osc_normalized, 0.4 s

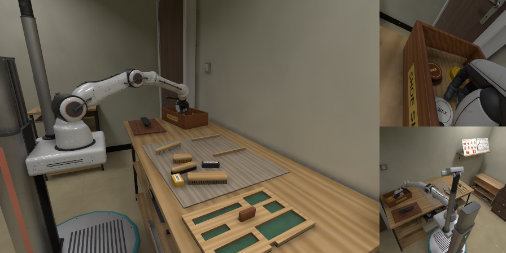R 764 438 30, 0 2 -100, 38 92 2, 29, tips 24 32 155, 24 100 155, 9 64 89, -15 61 79, -32 60 72. Base. Camera 200 -1002 440, 40 87 -29, 91 -41 1

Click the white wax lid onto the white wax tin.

[-0.002, 0.004, 0.022, 0.000, 0.000, 0.000, 0.59, -0.005, -0.133, 0.049, -0.019, 0.118, 0.042, 0.000, 0.000, 0.000, 0.000, 0.000, 0.000, 0.000, 0.000, 0.000, 0.000, 0.000, 0.000]
